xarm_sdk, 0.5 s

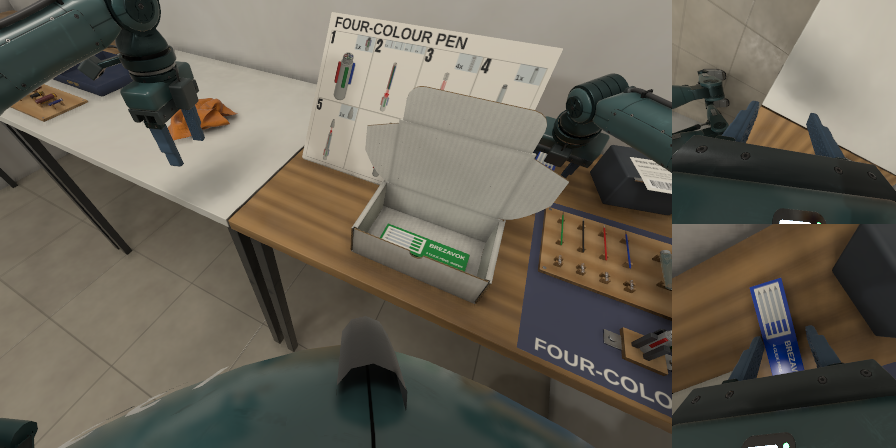R 676 -413 784, 36 -23 -90, -56 -83 -1, 59. L 538 305 893, -1 0 -100, 100 -10 -1, 68. Base. Camera 107 6 1201, 66 5 -75, 8 -100 0
right.set_servo_cartesian([676.1, -413.4, 784.4, -179.6, -25.3, -34.0])
right.set_gripper_position(459)
left.set_servo_cartesian([538.0, 305.1, 893.4, -179.7, -0.1, 84.4])
left.set_gripper_position(524)
base.move(0.0, 0.0, 0.0)

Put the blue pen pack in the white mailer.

right.set_servo_cartesian([676.1, -413.5, 784.3, -179.6, -25.3, -34.1])
right.set_gripper_position(401)
base.move(-0.1, 0.0, 0.0)
